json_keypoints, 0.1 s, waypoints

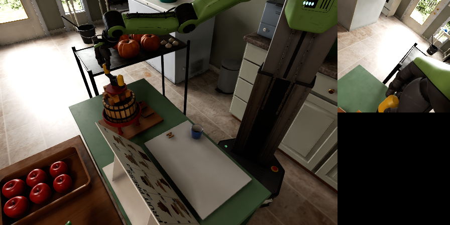R 486 -667 330, 4 -1 -100, -21 -98 0, 17, tips 15 29 124, 24 60 125, 6 62 125, -10 43 56. Base. Camera 973 2 771, -60 -42 -68, -56 83 -2
{"arm": {"points": [480.9, -665.6, 450.0, 489.9, -649.1, 330.1, 482.2, -684.9, 330.2], "thumb": [15.1, 29.4, 124.2], "index": [24.5, 60.4, 125.4], "middle": [6.1, 61.7, 125.1], "ring": [-10.0, 43.3, 55.9]}, "base": [0.0, 0.0, 0.000]}

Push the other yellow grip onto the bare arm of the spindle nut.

{"arm": {"points": [481.7, -665.7, 447.3, 488.0, -655.8, 327.4, 483.2, -677.5, 327.4], "thumb": [18.4, 48.4, 118.2], "index": [22.2, 50.1, 121.8], "middle": [5.5, 53.3, 121.2], "ring": [-9.9, 42.4, 55.8]}}
